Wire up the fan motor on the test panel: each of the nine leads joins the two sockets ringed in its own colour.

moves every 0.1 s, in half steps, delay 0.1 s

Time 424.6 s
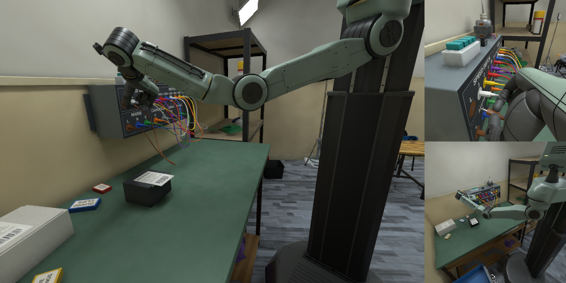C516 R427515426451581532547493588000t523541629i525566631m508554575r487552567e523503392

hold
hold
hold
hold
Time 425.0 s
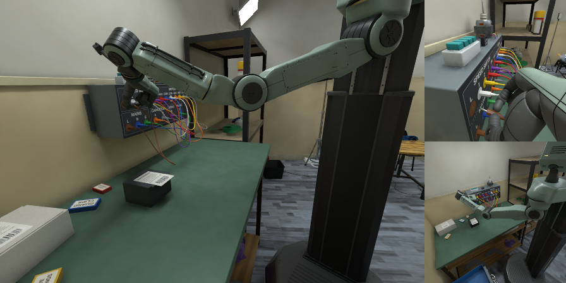C516 R427515426451581532547493588000t523541629i525566631m508554575r487552567e523503392

hold
hold
R496498502497498498500
R493498502496498495500
R493498502495498494500
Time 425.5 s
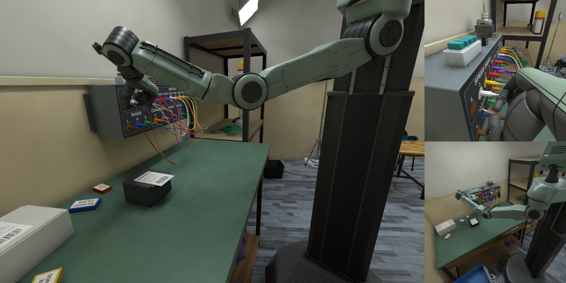C516 R426515426452582531546494589000t523541629i525566631m508554575r487552567e523503392

R493500502495498494500
R493498502496498495500
R493498502496498495500
R493498502498498496500
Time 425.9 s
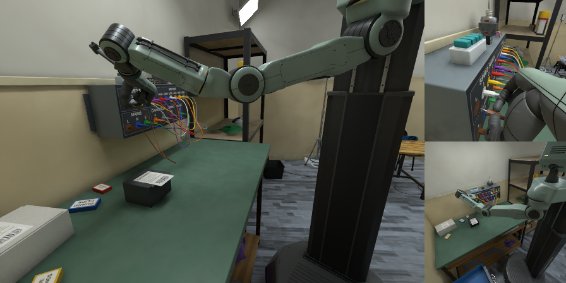C516 R425515426455585528544494589000t523541629i525566631m508554575r487552567e521498393

R493498502
R493500502
hold
R496496502
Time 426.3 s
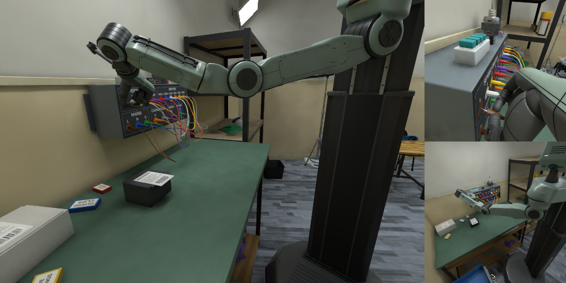C516 R423515427456586527544494590000t523541629i525566631m508554575r487552567e520494394

R496494502
R496494502
R498496503t500505498
R499496502t500506498i501493496
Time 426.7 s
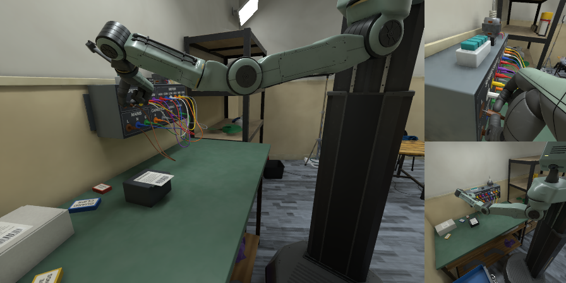C516 R423514427456586527544494590000t522541629i525566631m508554575r487552567e520493394

Rt501507497
Rt501506498
Rt501505498i501494497
hold
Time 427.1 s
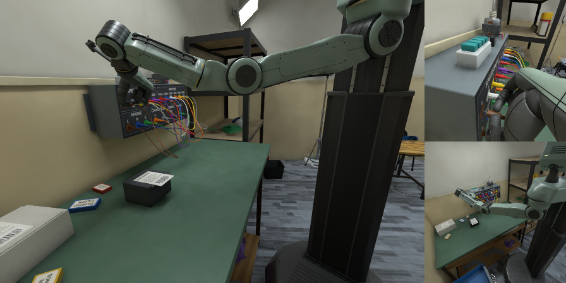C516 R423513427456586527544494590000t522541629i525566631m508554575r487552567e520492394

hold
Rt501506498i501494496m500500501r500499500
R499500502t501509496i502490494m500499502r500499501
Rt502512495i503488493m500500501
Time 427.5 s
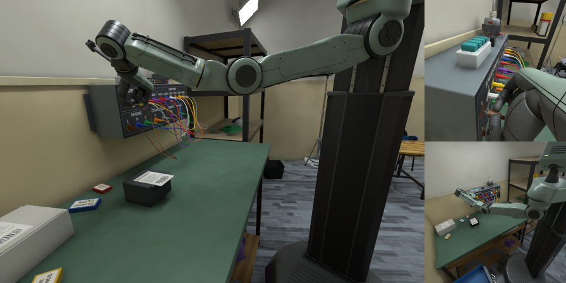C516 R423513427456586527544494590000t522541629i525566631m508554576r487552567e520492394

R498498503t502513494i503487492
Rt502516493i502485490
R493500502t504517491i500482488r500500499
R492500501m500500499r500501499
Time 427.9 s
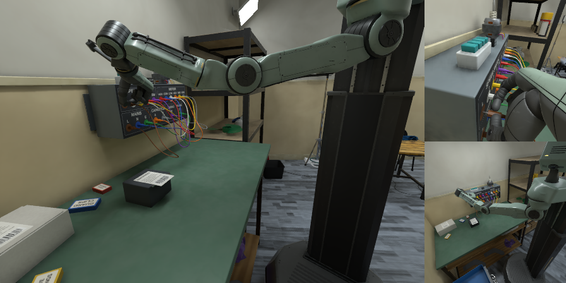C516 R422513428456586527544494590000t520542629i527566632m508554576r487551568e520492394

R490500503
R490500507t504520489i504480485
R488500509t504522487i505478483
R486500509t505524485i506476481
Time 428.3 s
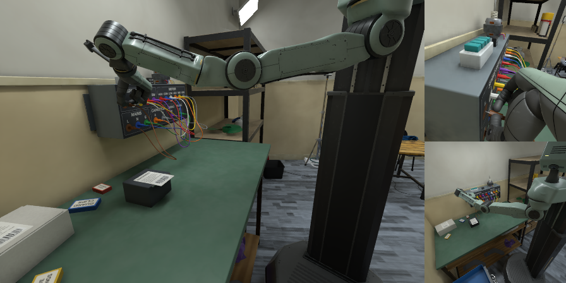C516 R421513428456586527544494590000t521542629i525566632m508554575r487552567e519489394

R485500506t505524486
R487498508
R487498508i506476482
R484498508
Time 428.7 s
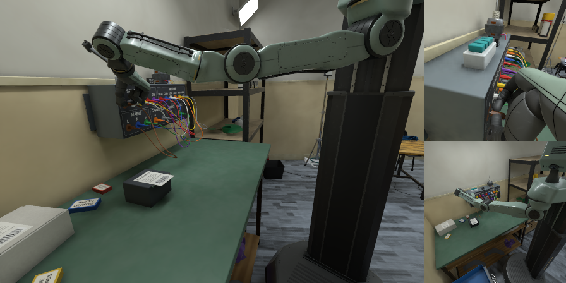C516 R420513429456586527544494590000t520543628i525566632m508554575r487552567e518485395

hold
hold
R496500502t507521488i505478484
R500500500t503510496i502489494
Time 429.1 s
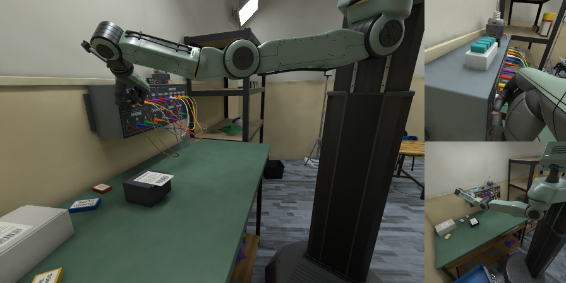C516 R419513429456586527544494590000t519543628i525566632m508554575r487552567e517482395

Rt499500500i500499500
R500500500t500499500i500501500
R505498496500498500500t500499500i500501500
R513500492498496499500t500499500i500501500
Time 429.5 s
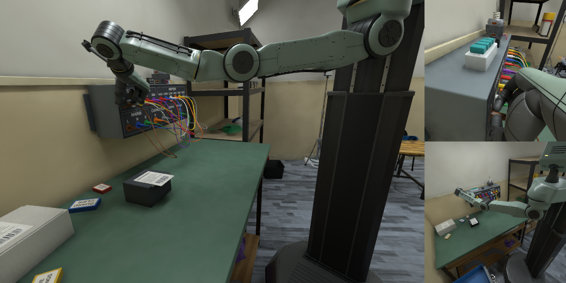C516 R419513429456586527544494590000t519541629i524567632m508554575r487552567e518484395

R517502491500496500500t500498500i500502500
R519502492500496500500t500494500i499507499m500499502r500499502
R519502492501496498500t502495500i499509498m500499507r500498506
R515504494501496498500t502497500
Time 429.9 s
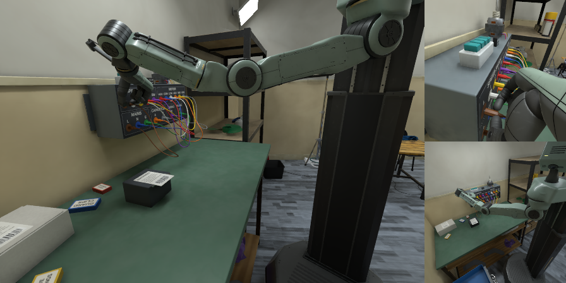C516 R423513427455586525540495591005t519538628i524572631m508554576r487552568e520494394

R511506496500498500500t502501500i500502499m500500507r500499506
R507508500i500499500m500500507r500499506
R504506501m500500506r500499506
Rt501501500i500499501m500500505r500499504
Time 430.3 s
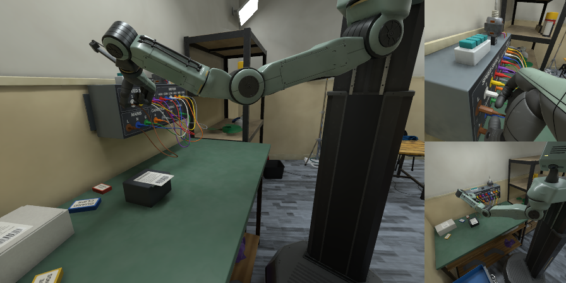C516 R425514426455586525539494592007t521537628i524575630m508553586r487549576e522499394

Rr500499502
Ri500499500
Rt500503500i500496500
Rt500504500i500495500
hold
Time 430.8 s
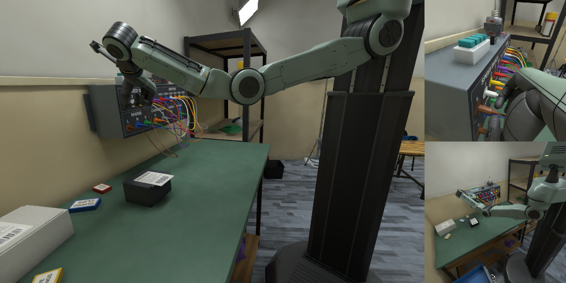C516 R425514426455586525539494592005t522538629i524573630m508553589r487548579e522500394

Rt500503500i500495500
Rt500503500i501495500
Rt500503500i501495500
Rt500504500i501495500
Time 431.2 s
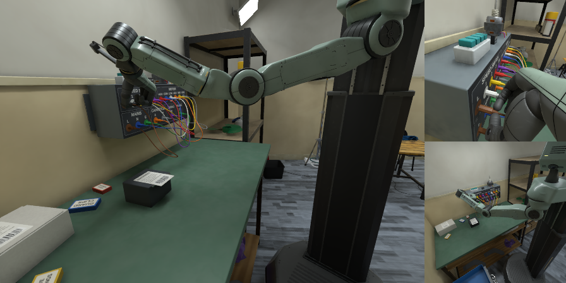C516 R425515426455586525539494592000t522543629i525567631m508553589r487548579e522500394

Rt500500499i500499499
Rt502509495i502490494m500500498r500500498
Rt503519489i504482488m500499496r500500496
Rt504525485i505476484
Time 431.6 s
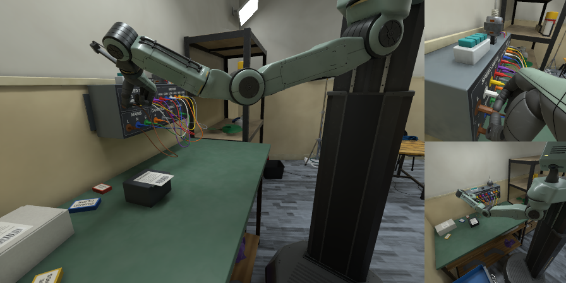C516 R425515426455586525539494592000t522544628i525565631m508553588r487548578e522500394

Rm500500496r500500496
Rt504523486i505479485m500500496r500500497
Rt503519489i504482488m500500496r500500497
Rt502515492i503486491m500500496r500501497
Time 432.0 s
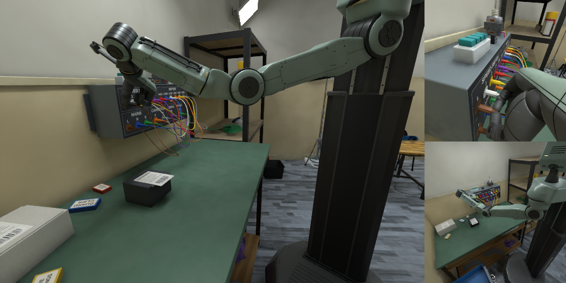C516 R425515426455586524539494592000t522545628i525564631m508553583r487548574e522500394

Rt502512494i503489493m500500496r500501497
R498498499m500500496r500501497
R494498501m500500497r500501497
R490498503t502513493i503487492m500501497r500501497
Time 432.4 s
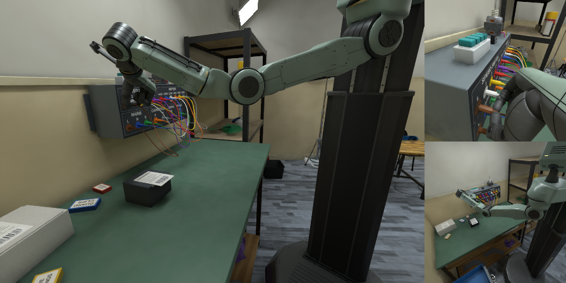C516 R425515426455586525539494592000t522545629i525565631m508552578r487550570e522499394

R488500506t503515492i503484491r500501498
R485500506t504518490i504482489m500501498r500502499
R480500507t504520488i504480487
R480500507t505522487i505478485
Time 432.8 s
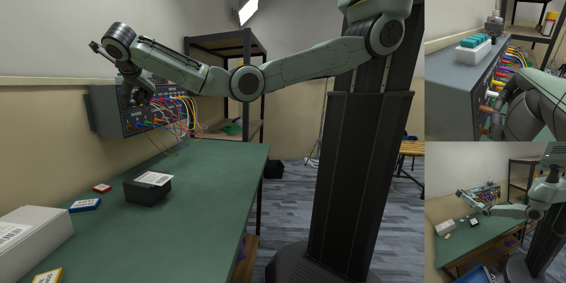C516 R424515427455586525539494592000t521546628i525565631m508554576r487551568e521498394

R478500509t506524485i506476483
R474500511
R470500513
R468500513
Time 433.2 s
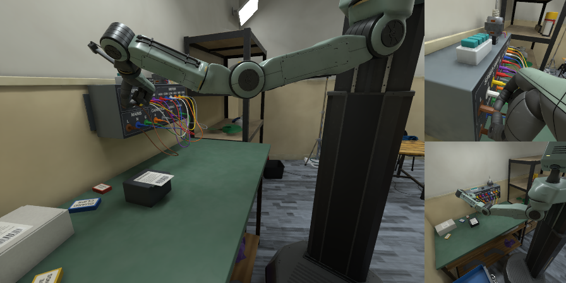C516 R423515427455586525540494591000t520546628i525565631m509554575r487552568e520495394

R490508503498500499500
hold
hold
R490504503501498498500
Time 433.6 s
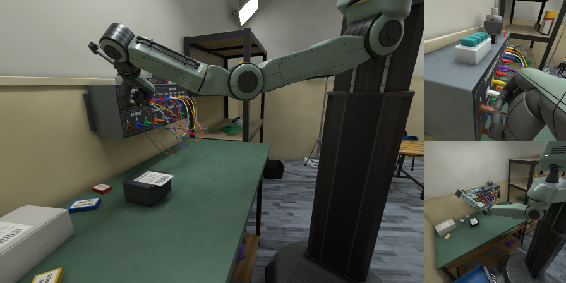C516 R424515427455586525541495591000t520547627i525565630m509554575r487552568e521496394

R489504504
R489504502
hold
R492504501
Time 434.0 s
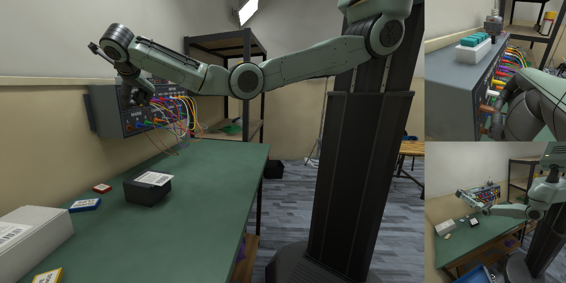C516 R424515427456586526541494591000t521547627i525565630m509554575r487552568e521496394

R497504500
R501504498
R504504495
R505504496
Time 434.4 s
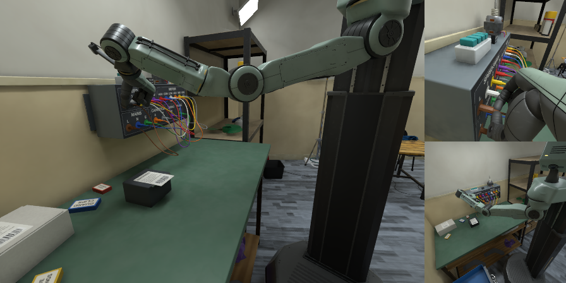C516 R424515427455586525541494591000t521547627i525564630m509554575r487552568e521497394

hold
R504502495
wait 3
R502502497t504523486
R501502498t503518489i504482488m500500503r500499502
Rt501505496i501496496m500499507r500497507
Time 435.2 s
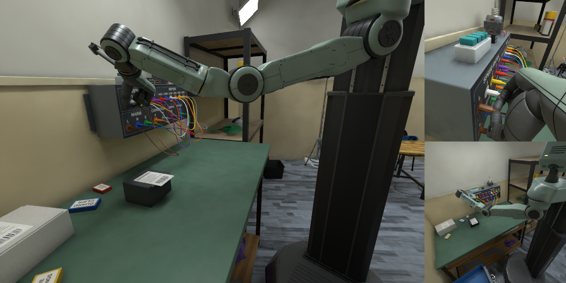C516 R424515427456586525540494591000t522546628i525564630m509554575r487552568e521498394

R505498496t501494501i499508500m500497510r500498508
R521484489t501491501i499511500m500499506
R541470483500498500500t500491502i499511501r500499506
R544476486499490504500i499506501m499500503
